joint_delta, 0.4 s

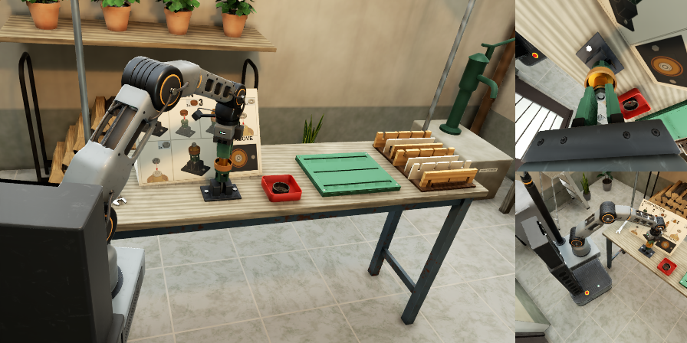R joints 31 39 77 0 65 73, 527 -278 155, 0 0 -100, 97 -24 0, 16. Torso joints 467. Base. Camera -585 -261 778, 85 -10 -52, -4 -99 12

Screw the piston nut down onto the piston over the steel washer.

R499501498500502960484
